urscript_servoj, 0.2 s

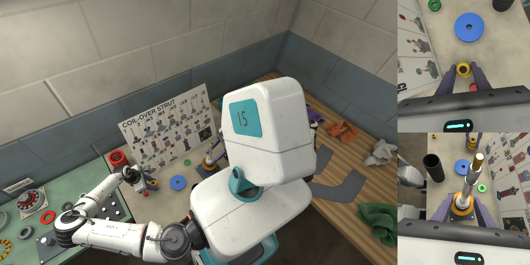R joints 55 60 -67 125 -94 61 -25, 376 -100 918, 7 57 -82, 99 -12 0, 56. L joints 89 56 -121 98 -69 47 -67, 428 216 810, -4 -41 -91, -100 9 0, 42. Torso joints 388. Base. Camera -60 246 1856, 52 -31 -80, -50 -87 2
servoj([0.9548, 1.0432, -1.1610, 2.1820, -1.6480, 1.0660, -0.4386]) # right
rq_move(143) # right
servoj([1.5615, 0.9740, -2.1045, 1.7167, -1.2012, 0.8120, -1.1781]) # left
rq_move(170) # left
set_torso([0.388])
set_base([0.000, 0.000, 0.0000])

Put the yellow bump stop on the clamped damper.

servoj([0.9912, 1.1044, -1.1155, 2.2057, -1.5542, 1.1052, -0.4690]) # right
servoj([1.6301, 0.9809, -2.1314, 1.7507, -1.1821, 0.8335, -1.1568]) # left
rq_move(188) # left
set_torso([0.386])
